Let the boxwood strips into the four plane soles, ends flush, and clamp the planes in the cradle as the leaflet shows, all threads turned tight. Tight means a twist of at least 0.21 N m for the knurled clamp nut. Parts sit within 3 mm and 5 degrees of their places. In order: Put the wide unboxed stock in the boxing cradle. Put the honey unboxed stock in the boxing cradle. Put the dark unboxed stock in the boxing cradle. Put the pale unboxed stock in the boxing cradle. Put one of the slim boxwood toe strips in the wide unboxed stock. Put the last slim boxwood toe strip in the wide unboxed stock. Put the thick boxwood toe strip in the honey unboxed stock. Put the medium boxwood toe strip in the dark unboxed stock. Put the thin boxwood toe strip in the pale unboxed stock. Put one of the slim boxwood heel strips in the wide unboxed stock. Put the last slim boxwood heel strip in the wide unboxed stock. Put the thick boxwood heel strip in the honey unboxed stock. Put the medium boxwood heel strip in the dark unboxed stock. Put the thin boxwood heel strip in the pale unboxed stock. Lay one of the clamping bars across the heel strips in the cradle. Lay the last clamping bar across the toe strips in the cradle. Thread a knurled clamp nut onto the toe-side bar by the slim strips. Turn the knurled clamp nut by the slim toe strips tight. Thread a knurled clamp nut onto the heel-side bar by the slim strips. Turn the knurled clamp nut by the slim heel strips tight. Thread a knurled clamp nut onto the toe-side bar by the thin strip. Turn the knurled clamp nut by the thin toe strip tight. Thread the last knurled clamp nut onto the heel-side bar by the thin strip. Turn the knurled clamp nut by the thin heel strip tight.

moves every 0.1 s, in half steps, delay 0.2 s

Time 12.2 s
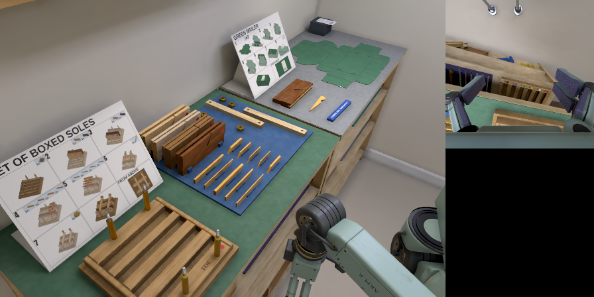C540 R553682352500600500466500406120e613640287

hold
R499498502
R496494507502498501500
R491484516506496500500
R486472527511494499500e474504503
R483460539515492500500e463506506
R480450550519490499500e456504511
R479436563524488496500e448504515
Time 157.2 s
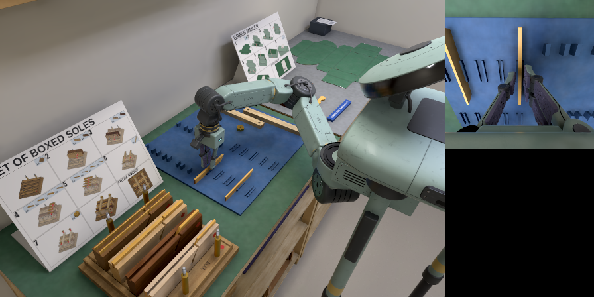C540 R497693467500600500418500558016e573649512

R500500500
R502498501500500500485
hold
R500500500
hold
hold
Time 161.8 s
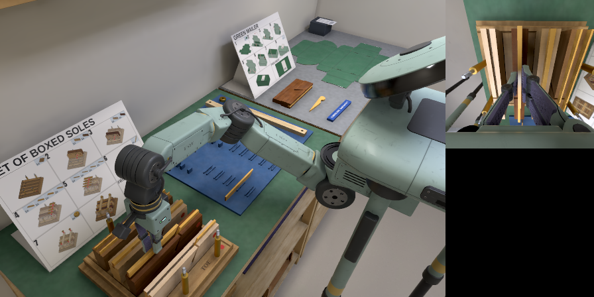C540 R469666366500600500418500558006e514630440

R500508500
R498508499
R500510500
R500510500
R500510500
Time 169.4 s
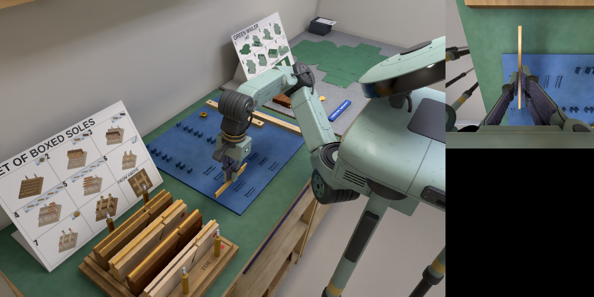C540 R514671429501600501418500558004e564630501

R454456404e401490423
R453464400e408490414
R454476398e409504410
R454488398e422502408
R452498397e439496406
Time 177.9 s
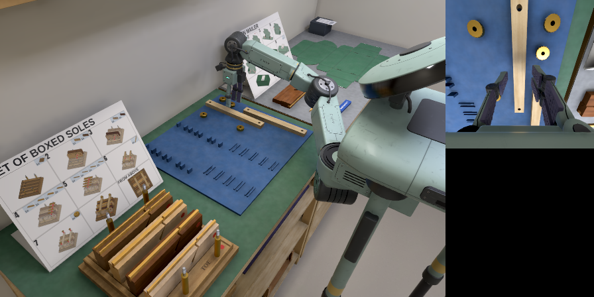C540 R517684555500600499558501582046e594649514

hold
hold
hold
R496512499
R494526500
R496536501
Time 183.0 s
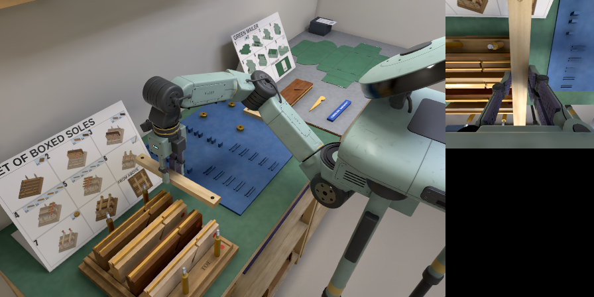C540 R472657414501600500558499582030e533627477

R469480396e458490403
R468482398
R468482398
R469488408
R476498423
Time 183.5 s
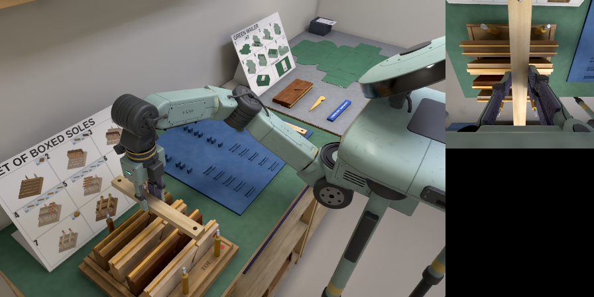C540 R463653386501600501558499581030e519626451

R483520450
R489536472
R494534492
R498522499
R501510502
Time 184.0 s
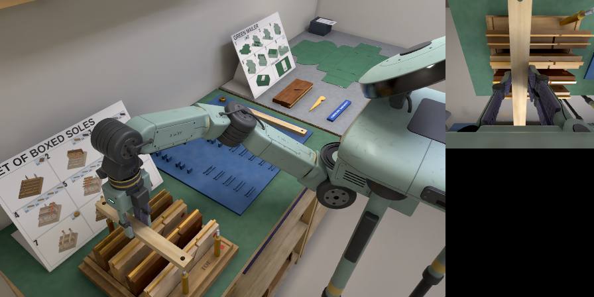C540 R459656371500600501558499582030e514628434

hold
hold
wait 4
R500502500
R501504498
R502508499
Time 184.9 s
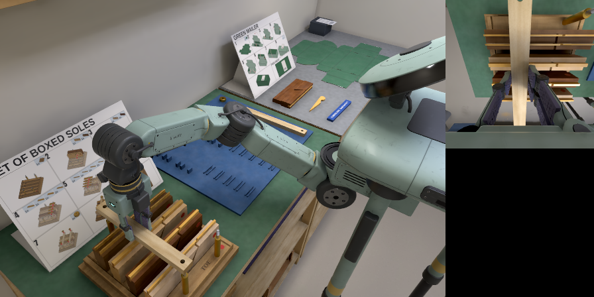C540 R459658371500600500558500582030e514629435

R502510499
R500510500
R500510500
R500510500
R500510500
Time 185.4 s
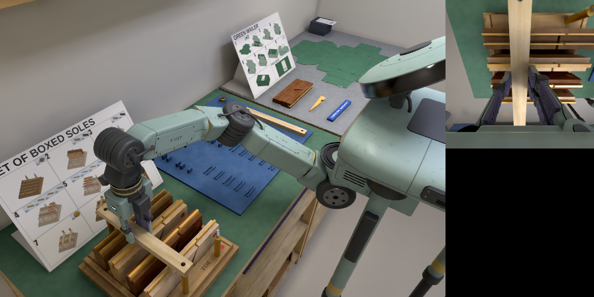C540 R459661371500600500558500582030e513630436

R499510502
R499510502
R500510500
R500510500
R500510500
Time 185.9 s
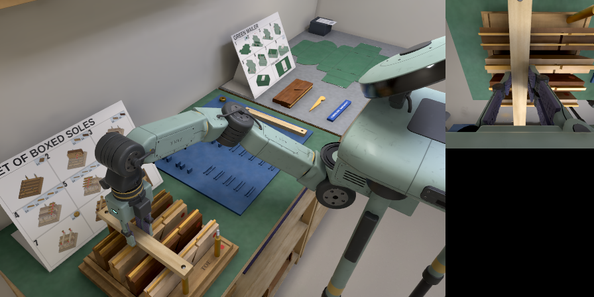C540 R459664371500600500558500582030e513631437

R500510500
R500510500
R500510500
R500508500
hold
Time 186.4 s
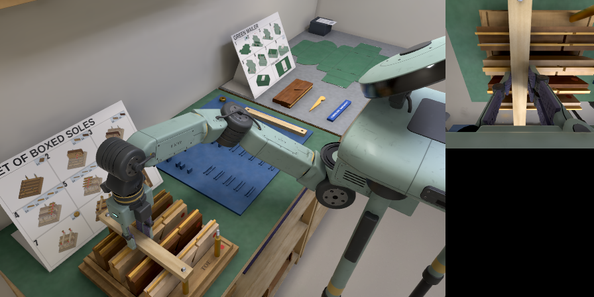C540 R459667371500600500558500581030e512632438

hold
R500502500500500500510
hold
hold
hold
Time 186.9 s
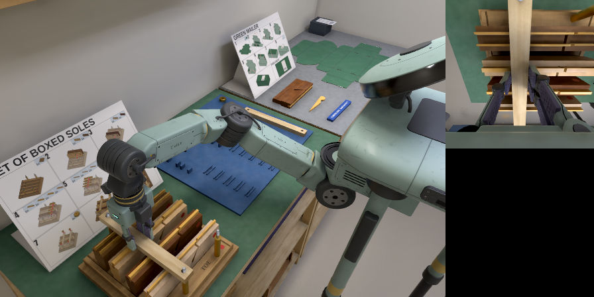C540 R459667371500600500558500582034e512632439

hold
hold
R500478500
R503456505
R519446528
R536458558499500502506
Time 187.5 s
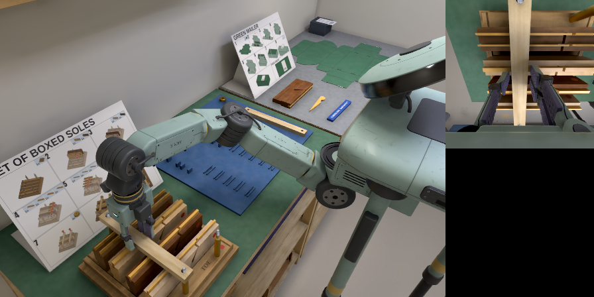C540 R459665371500600500558500581040e513632438

R548480582
R555500594
R557512595
R558516597501498496500e544512603
R558516597
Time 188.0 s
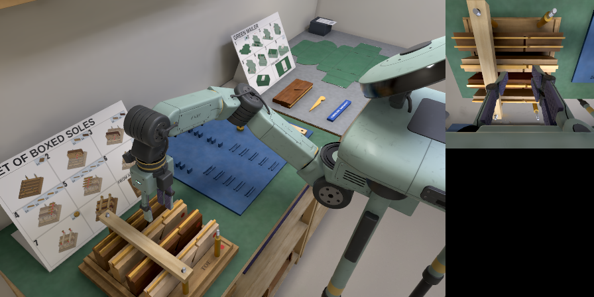C540 R469658389498600500558501581046e520626455

R556516597
R560514600
R560514598
R558516599e568528583
R557516595e568532575
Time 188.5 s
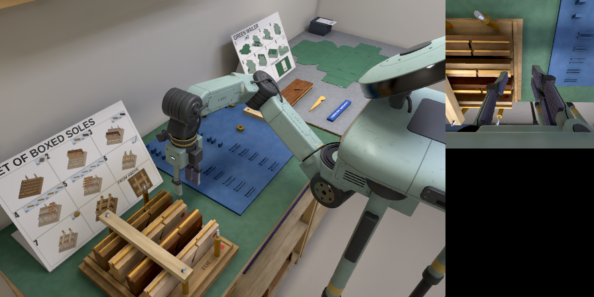C540 R485662414499600500557501582046e534629481

R558516599e575536573
R560514598e581538568
R558514597e594522557
R558516597501498498500e607510548
R559514595e614502538
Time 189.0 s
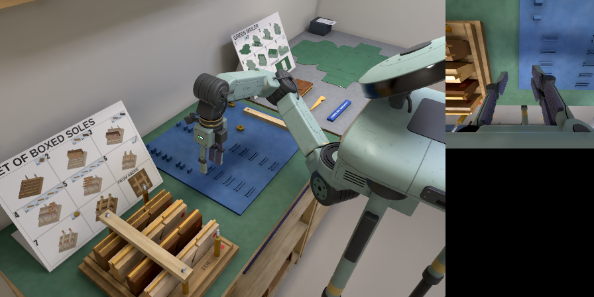C540 R500666439499600500557501582046e554637501

R558514597e616506530
R557514595e615504519
R556514597e613508513
R557514595e612504502
R557514595e603508495
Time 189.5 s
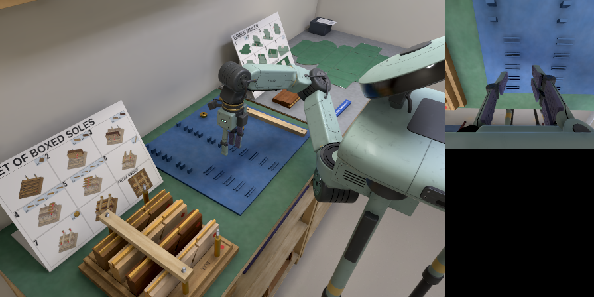C540 R515670465499600500556501583046e584640510

R558514597e601504488
R557514595e594504484
R558514597e589498477
R557514595e580500474
R558514597e569508477
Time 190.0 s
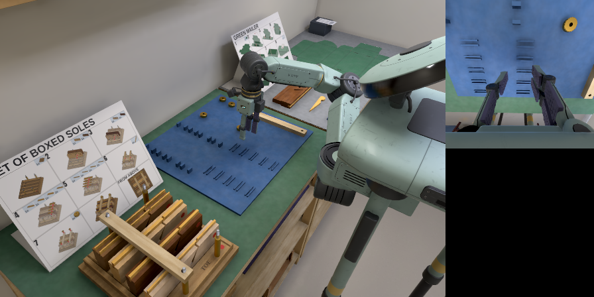C540 R530674490499600500556501583046e612642509

R558514597e561500473
R555514594500498500500e550500477
R555514592e540508482
R555514594e535496479
R557514595e528494481
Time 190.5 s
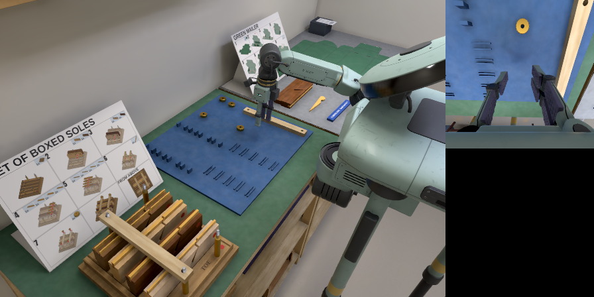C540 R546677515499600499556501583046e630643503

R551510585502500499500
R544514574
R531520554
R520528534
R508526515
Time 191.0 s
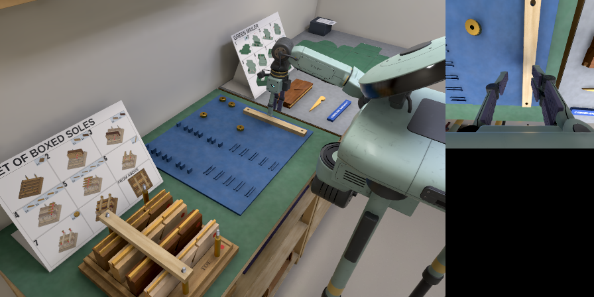C540 R559681538500600499556501583046e637644499

R501520504
R498510499
R498504499
hold
hold
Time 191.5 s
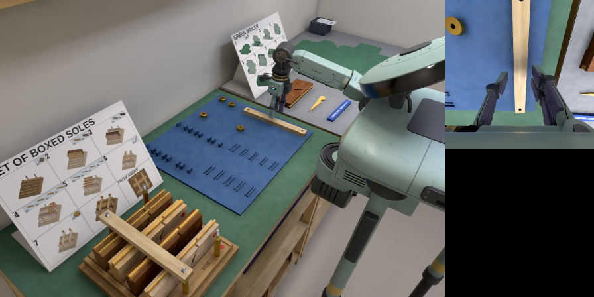C540 R561686541500600500556500583046e638648500

hold
R502512501
R502524501
R502532501
R502534501
R502532501
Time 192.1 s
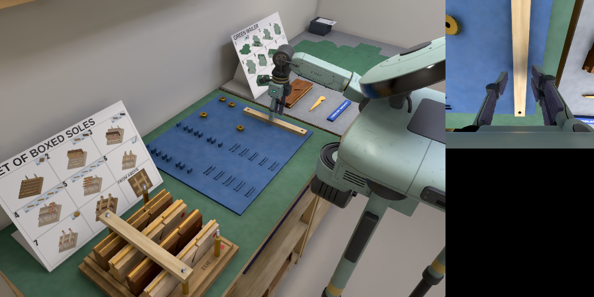C540 R561689541500600500556500583046e639649500

R500528500
R500516500
hold
hold
R500500500500500500473
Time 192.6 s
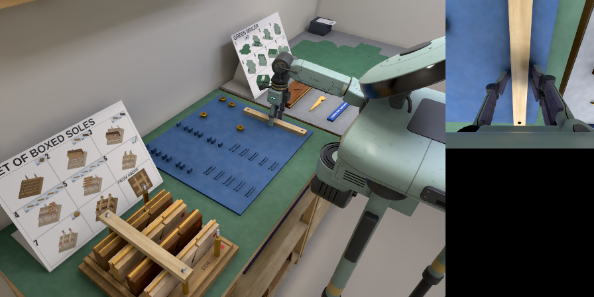C540 R561696541500600500556500583046e640652500

hold
hold
hold
hold
hold
hold
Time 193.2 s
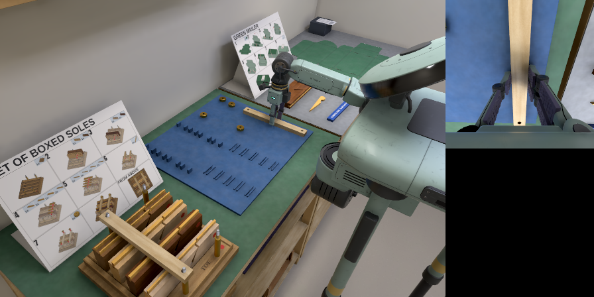C540 R561696541500600500556500583030e640652500

hold
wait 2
R499478498
R496456493
R487436473
R474430451
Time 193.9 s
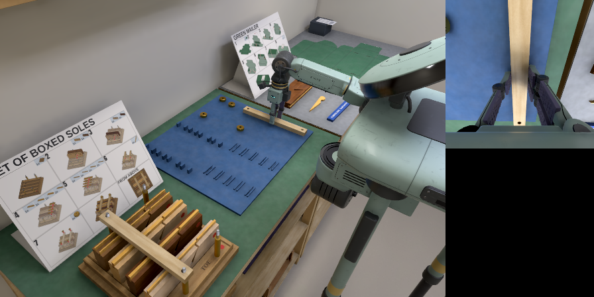C540 R561693541500600500556500583030e640652500

R460444429
R451466414500500500500
R448478409
R447480406
R449480407498502499500
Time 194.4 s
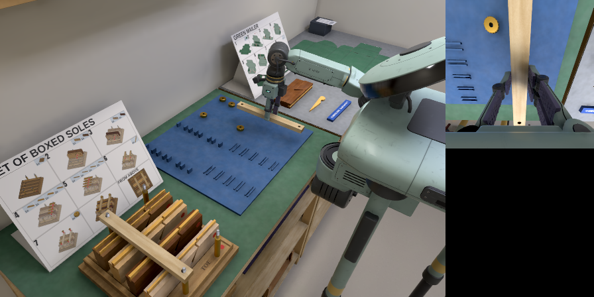C540 R552680524500600501556499583030e636642499

R447480406e458486515
R446480404e449498525
R446482404e447488520
R447480406e443474511
R447480406e431486518
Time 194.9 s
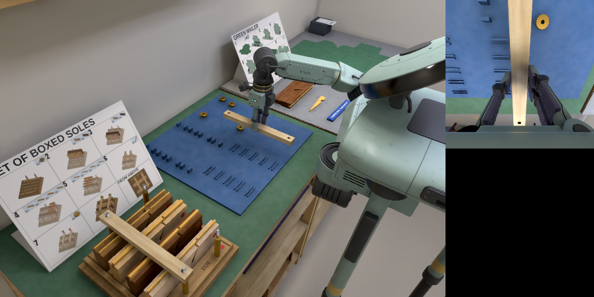C540 R538675499500600501557499582030e627637502

R447480406e425486517
R446480404e423474508
R446478404e411480506
R447480406499502502500e399498512
R448482409e397498505
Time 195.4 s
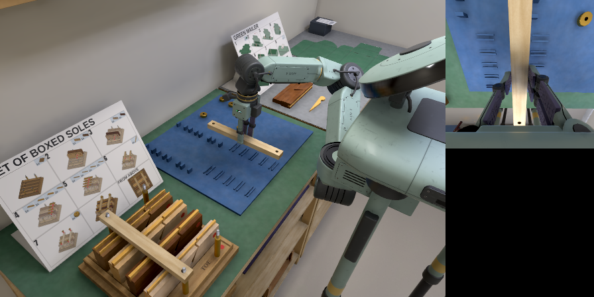C540 R524669474501600501557499582030e608631505

R447480406e391494497
R448480405e387494487
R447480406e385500481
R447480406e390496470
R449480407e390498461
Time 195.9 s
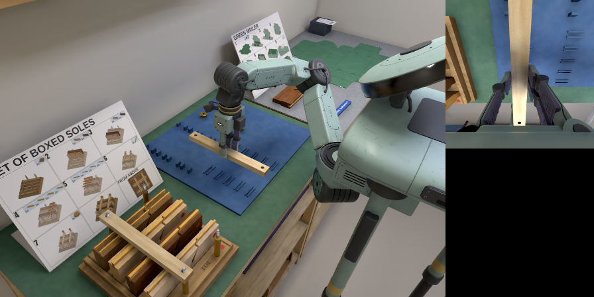C540 R510664449500600501557499582030e580628504

R449480407e399490451
R447480406e403492444
R447480406e405496438
R448480405e412494430
R448482409e415504427
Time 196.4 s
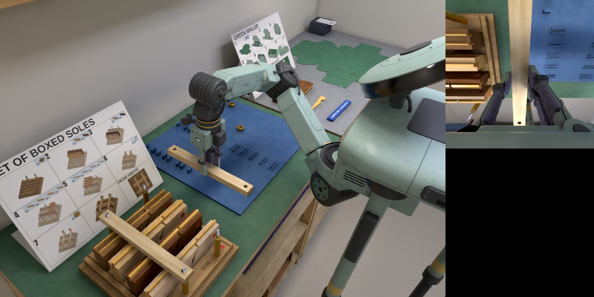C540 R496659424500600500557499582030e552627493

R450482409499502502500e424502423
R453482416e440494423
R460486429
R471500448
R480516467
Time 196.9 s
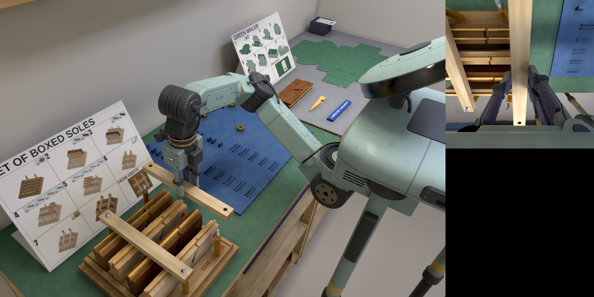C540 R483654401501600501558499581030e530626473

R490522485
R497518497
hold
R499502502
hold
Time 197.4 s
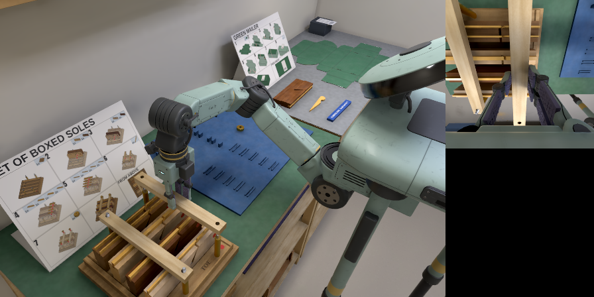C540 R480658394500600500558500581030e526626466

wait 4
R500502500
R502506501
R502510501500498500500
R500510500
R501510498
R501510498
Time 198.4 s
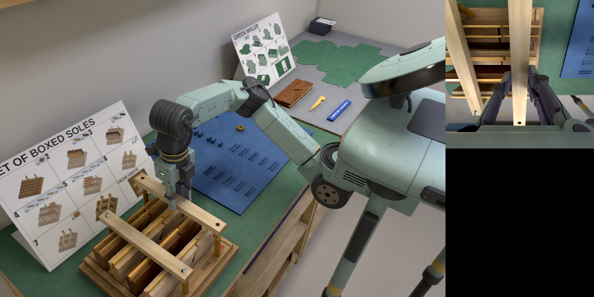C540 R480659395500600500558500582030e526627467

R500512500
R499512502
R500510500
R500510500
R500512500
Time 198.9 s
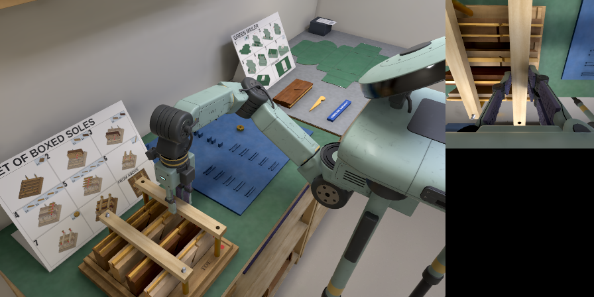C540 R480662394500600500557500582030e525628468

R500512500
R500510500
R500510500
R500510500
R500510500
